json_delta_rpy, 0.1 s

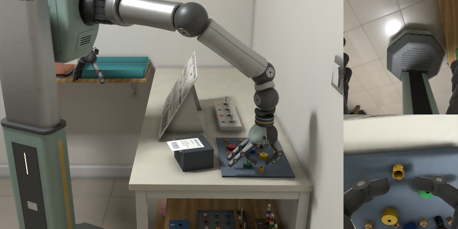R 89 -783 38, 0 1 -100, -41 91 0, 24, tips 0 -22 129, 23 103 129, 0 20 131, -23 102 129. L 453 171 112, 0 0 -100, 0 -100 0, 126, tips 0 76 145, 23 -74 147, 0 -74 147, -23 -74 147. Base. Camera -1171 -1075 721, 83 41 -37, 44 -90 -1

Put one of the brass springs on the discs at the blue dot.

{"right": {"position": {"x": 0.1, "y": 0.0, "z": -3.9}}}
